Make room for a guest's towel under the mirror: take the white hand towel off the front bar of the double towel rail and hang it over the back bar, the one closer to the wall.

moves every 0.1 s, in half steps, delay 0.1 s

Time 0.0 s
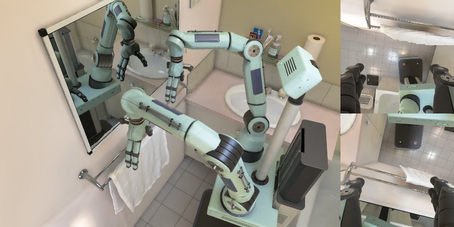C545 R508723518500600500464500407152t500408677i515590678m485590678e596667523 L469725421500600500536500593152t500592677i515409678m485409678e542667372

hold
Rt500504500i500497500m500497500 Lt500496500i500504500m500504500
R500500500498502500500t500507500i500493500m500493500 L500500500502500500500t500493500i500508500m500508500
R504502497494504499500t500510500i500490500m500490500 L500502498504504501500t500490500i500510500m500510500
R508506497490506497500t500510500i500490500m500490500 L497506496508506501500t500490500i500510500m500510500
R511510494485510496500t500509499i500490499m500490499 L497510494514510502500t500491500i500510500m500510500
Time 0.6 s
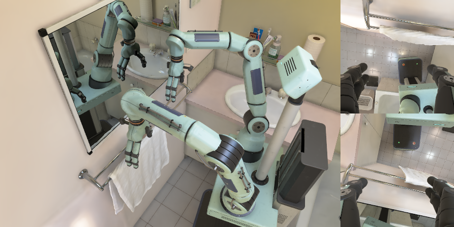C545 R509723517501600497463497407141t500418677i515581679m485581679e596667523 L469726421500600502537498593141t500583677i515419678m485419678e542667371

R515514492479516495500t500507499i500490499m500490499 L495516493519514503500t500493500i500510500m500510500
R519522489475520493500t500506500i500490500m500490500 L492522489523516503500t500494500i500510500m500510500
R520528487471520494500t500506500i500490500m500490500 L492528487525518503500t500494500i500511500m500511500
R522534487471520494500t500507500i500489500m500489500 L488538486527518504500t500493500i500511500m500511500
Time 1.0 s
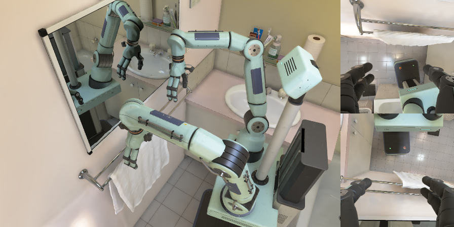C545 R512727515503598481451485414119t500427677i515568678m485568678e598668525 L467730419499599516547486587119t500573677i515432678m485432678e545667366

R524540485471520494500t500508500i500489500m500489500 L485544482527518506500t500493500i500511500m500511500
R524548485471520494500t500508500i500489500m500489500 L483550478527518506500t500492500i500511500m500511500
R522552485471522494500t500508500i500489500m500489500 L481554476527518508500t500492500i500511500m500511500
R522556485471522492500t500508500i500488500m500488500 L476558475527516508500t500491500i500511500m500511500
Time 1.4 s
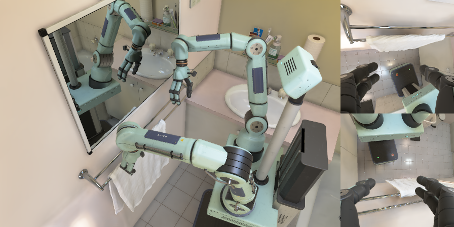C545 R517736511503592460438470427096t500437677i515555678m485555678e602668528 L464740416499593536559472576096t500564677i515446678m485446678e548667361

R522558483471520494500t500509500i500488500m500488500 L476560471525516509500t500491500i500511500m500511500
R522560483471520494500t500509500i500488500m500488500 L474562469525516509500t500491500i500512500m500512500
R522560483471520494500t500509500i500489500m500489500 L472562470528516510500t500491500i500512500m500512500
R524560483471520494500t500509500i500489500m500489500 L472564470528516510500t500491500i500512500m500512500
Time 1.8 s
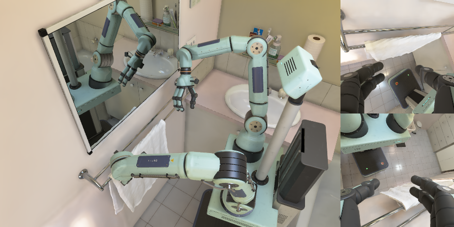C545 R522748507500581441427460445071t500447677i515540678m485540678e605668530 L459752411499585553570462561071t500553677i515459678m485459678e544669359

R524560483471520494500t500510500i500489500m500489500 L470564470528516510500t500490500i500506500m500511500
R522560485471522494500t500511500i500495500m500495500 L472564470526516511500t500489500i500506500m500506500
R520560485471522494500t500511500i500496500m500496500 L472564470526516513500t500489500i500505500m500504500
R516560488471520494500t500511500 L472564474528516512500t500489500
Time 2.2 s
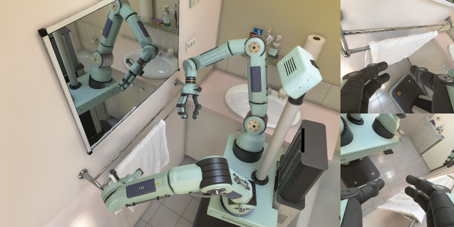C545 R526761502493566425418454467048t500460677i515530678m485530678e605670533 L452766405501572569579457544048t500541677i515469678m485471678e533674357

R512560488471520492500t500503499i500496499m500496499 L472564474528514512500t500494500
R507560493471520492500t500511497i500490498m500490498 L474564475528514512500t500494500
R503560495473520494500t500502500i500500501m500500501 L477562479528514512500t500496499i500502499m500502499
R502560498473520494500t500503500i500499500m500499500 L481564482528512514500i500500499m500500499
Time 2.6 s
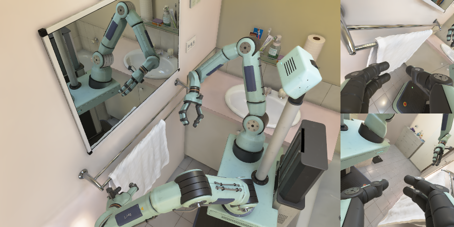C545 R528774500484549414412454490031t500470675i515523677m485523677e599674540 L447779399504557582587457526037t500531677i515472678m485472678e518686352

R502560498471522494500t500499502i500505501m500505501 L484564484526512515500
R502560500471522494500t500500501 L486562486526510515500i500499500m500499500
R502556500473520494500 L489560491528510514500
R502552500473520494500i500501500m500501500 L491556493528510514500
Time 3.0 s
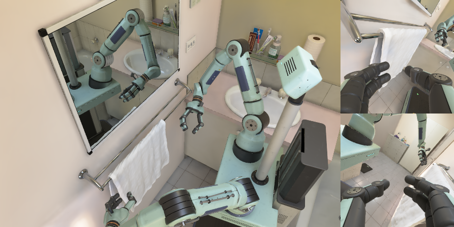C545 R528786500472531409410458514035t500470677i515527678m485527678e589684551 L443792396506540592592463510034t500529676i515472677m485472678e505702344

R502548498471522494500 L491550495528510514500
R498542500471522492500 L494542497528510514500
R495534505471520492500 L494538501528508514500
R485528510473520494500 L493532505528508514500
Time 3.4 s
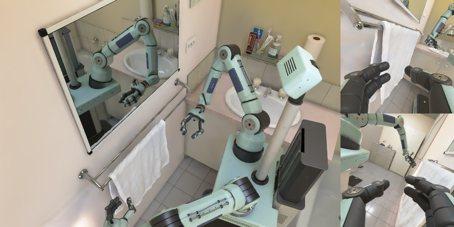C545 R527795500459513410412469536035t500470677i515528678m485528678e582699563 L442802396510521597596473495035t500529676i515472678m485472678e497722337

R472522516473520494500 L489524510528508514500
R459516524471520494500e476564530 L486516514526506515500
R448512529471522494500 L482512519526506515500
R438506533473522494500 L481508521528506514500
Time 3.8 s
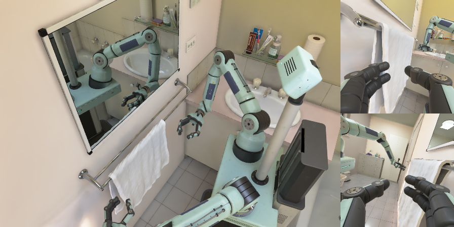C545 R520799504446497416418482554035t500470677i515528678m485528678e578714571 L439806398515502599598485486035t500529676i515472678m485472678e493741333

R436504535473520494500 L479504521526504513500
R438502535477516495500 L479502521522502511500
R444502532483514496500 L481502521517502508500
R455500524490510497500 L486502516511502505500
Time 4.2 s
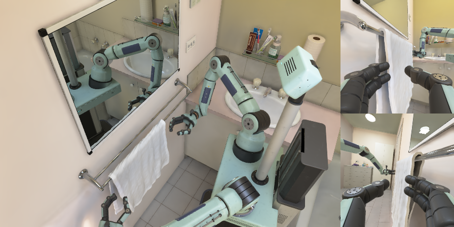C545 R506800511435485425425496566035t500470677i515528678m485528678e574724575 L435806402518486597598497481035t500529676i515472678m485472678e490757334

R468500517494506499500 L489500510506500503500
R479498511 L493498507
R489500506
hold
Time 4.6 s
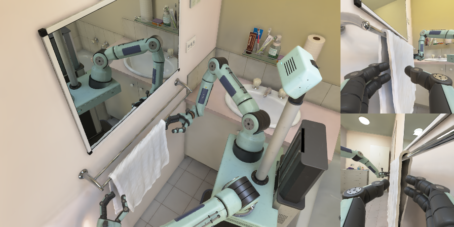C545 R500800515433482428427500568035t500470677i515528678m485528678e572727575 L432806405519482597598500480035t500529676i515472678m485472678e488763337

R500500500
L500500500
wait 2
R500502498 L500502502
R497504496 L499504506
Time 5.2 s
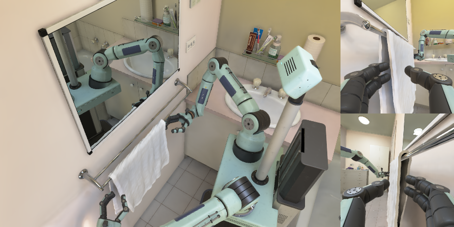C545 R500800515433483428427500569035t500470677i515528678m485528678e572727575 L432806405519483597598500481035t500529676i515472678m485472678e488763337

R490504487 L501506520
R483506476 L503506536
R477504465 L507504550
R472502457t500501500 L508502559
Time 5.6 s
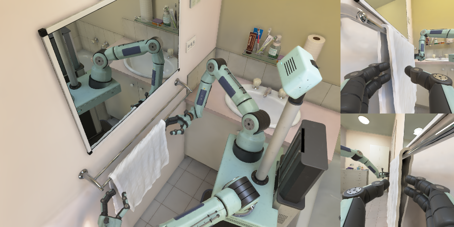C545 R497801511433482428427500568035t500470677i515528678m485528678e569728574 L433808410519482597598500481035t500529676i515472678m485472678e488763339

R472500457t500504500i500496500m500496500e465502479 L512500559t500497500i500503500m500503500
R474500461t500505500i500495500m500495500 L515498548t500496500i500504500m500504500
R482500472t500505500i500495500m500495500 L513498533t500496500
R492500485t500505500i500495500m500495500 L506500517t500496500i500504500m500504500
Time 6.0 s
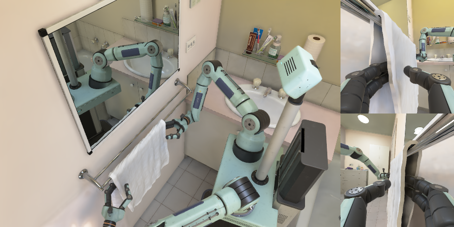C545 R491801503433482428427500568028t500474677i515524678m485524678e563729570 L435808421519482597598500481029t500526676i515475678m485475678e486760342

R499498494t500505500i500495500m500495500 L503500506t500496500i500504500m500504500
R504498497t500505500i500495500m500495500 L502500500t500496500m500504500
R504500499t500505500i500495500m500495500 L503500495t500496500i500504500m500504500
R504500499t500505500i500495500m500495500 L501500494t500496500i500504500m500504500
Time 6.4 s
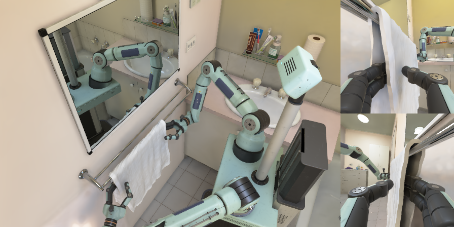C545 R491801501433483428427500569016t500480677i515519678m485519678e562729570 L436808423519483597598500481020t500521676i515479678m485479678e486759342

R504500499t500505500i500495500m500495500 L501500494t500496500m500504500
R504500499t500505500i500495500m500495500 L501498496t500496500i500504500m500504500
R504500499t500505500i500495500m500495500 L501498496t500496500i500504500m500504500
Rt500505500i500495500m500495500 L501500496t500496500m500504500
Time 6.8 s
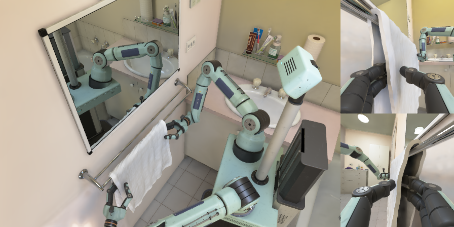C545 R492801501433483428427500569004t500486677i515513678m485513678e562729570 L436808422519483597598500481010t500516676i515483678m485484678e486758342

R502500500t500505500i500495500m500495500 L501500496t500496500i500504500m500504500
R502500500t500506500i500494500m500494500 Lt500496500i500504500m500504500
Rt500506499i500494499m500494499 L500498498t500496500i500504500m500504500
Rt500502499i500492499m500492499 Lt500496500i500504500m500504500
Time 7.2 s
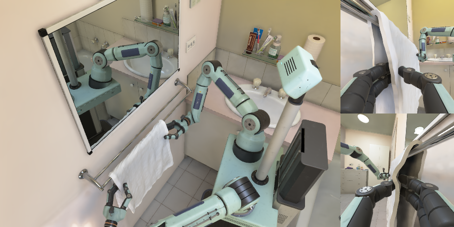C545 R492801501433483428427500569000t500489678i515510680m485510680e562729570 L437808421519483597598500481001t500512676i515488678m485488678e486758341

Rt500515493i500488495m500488495 Lt500495500i500505500m500505500
Rt500526486i500480490m500480490 Lt500495500i500505500m500505500
Rt500533481i500475486m500475486 Lt500499499i500506499m500506499
Ri500476487 Li500508499m500508499
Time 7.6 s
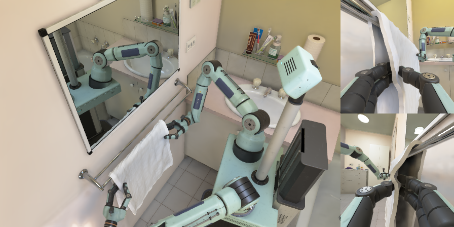C545 R492801501433483428427500569000t500490677i515507679m485508679e562729570 L436808421519483597598500481000t500511678i515489679m485490679e486758341

Li500508499
Lt500491496i500506497m500506497
Lt500478491i500513493m500513493
R502500500 L502500500t500469484i500521488m500521488
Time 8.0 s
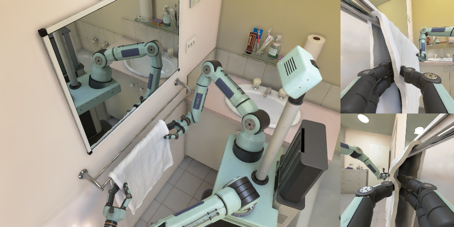C545 R492801501433483428427500569000t500491677i515507679m485508679e562729570 L436808421519483597598500481000t500513678i515492679m485493679e486758341

R506498497 L506500497t500468482i500524487m500523487
R513496492 L513498492m500523488
R528490482 L526490482t500470483
R541478474 L539476474
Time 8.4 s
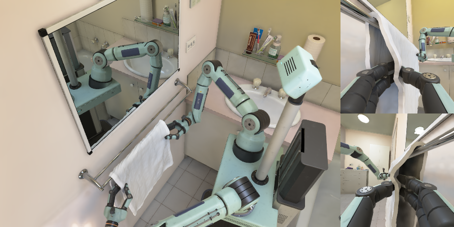C545 R494801500433483428427500569000t500491677i515507679m485508679e563729570 L438807420519482597598500481000t500511677i515491679m485493678e487758340

R543458474 L541456474
R535440477 L533436479e521430479
R520422487 L518418487e517426492
R507412495 L507408495e518422500
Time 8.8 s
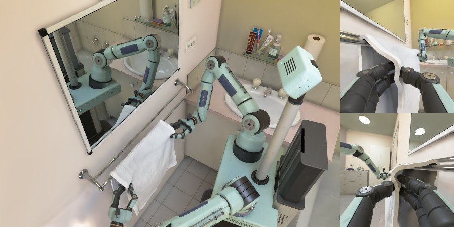C545 R502791495432483428427500569000t500491677i515507679m485508679e567721570 L446797415518483597598500481000t500510677i515491679m485493678e491746334

R502406498 L502402498
R500404500 L500400500
R502404502 L500398502
R503402506 L501398506
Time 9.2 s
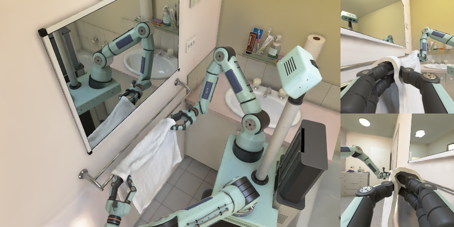C545 R502770494432483428427500569000t500491677i515507679m485508679e576702562 L446776414519483597598500481000t500510677i515491679m485493678e496729334

R498402514500502500500 L500398512500500500500
R493404521500504498500 L497398519496500501500
R490404532501508496500 L494398527494498501500
R489402540505512493500 L491398536492496501500
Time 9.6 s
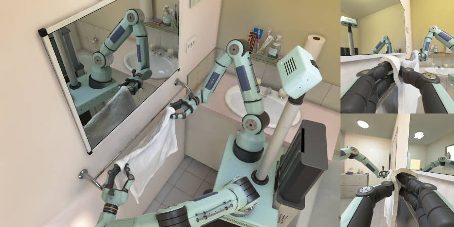C545 R502750498431485429428501570000t500491677i515507679m485508679e590684551 L446754417519485597598500481000t500510677i515491679m485493678e502713337

R490402542507514493500 L491398540490496501500
R490402542507514491500 L494398541490496503500
R490402546507516491500 L494398541488494502500
R492402546507516491500 L494398541488494502500
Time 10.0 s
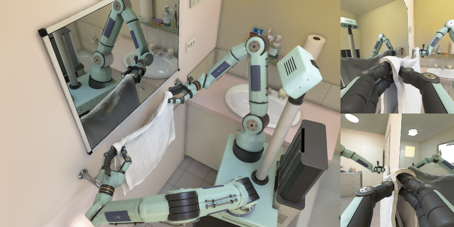C545 R499729507424493436436501576000t500491677i515507679m485508679e609671537 L444733426516493598599500484000t500510677i515491679m485493678e509698344

R492402546507514491500 L496398541488494502500
R490402546507514491500 L494398541490494501500
R494402541507516491500 L498398541490496501500
R501402536507516491500 L503398536490496503500
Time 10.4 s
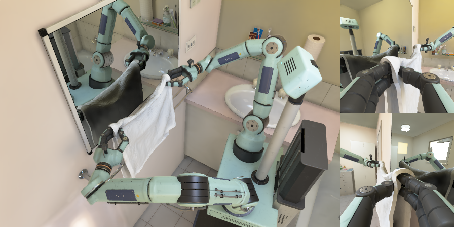C545 R497708517417502444444501583000t500491677i515507678m485508679e625666526 L442711435513502599599499487000t500510677i515491679m485493678e517687351

R511402533505514493500 L510398531490494503500
R516402530505512493500 L514398526490494501500
R518404528503510494500 L516398526
R518404526 L518398526496498501500
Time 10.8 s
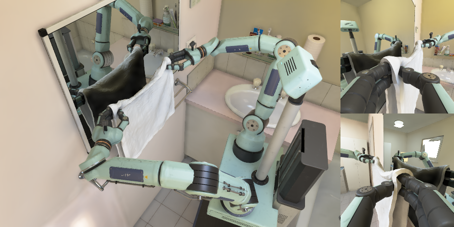C545 R499688524413509452452500588000t500491677i515507678m485508679e636665517 L445689442510510599599500490000t500510677i515491679m485493678e524679356

R516404526502502500500 L516400526
R516404526 L515400524
R515408522 L515406522
R513416518 L513412518
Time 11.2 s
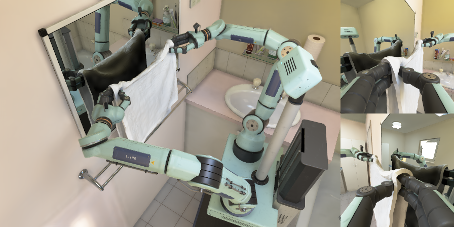C545 R502667530412511454454500589000t500491677i515507678m485508679e639665515 L448668447510511599600500490000t500510677i515491679m485493678e527676360

R510432515 L508430513
R506450511 L505448509
R503470506 L505468503
R502486502 L502484502
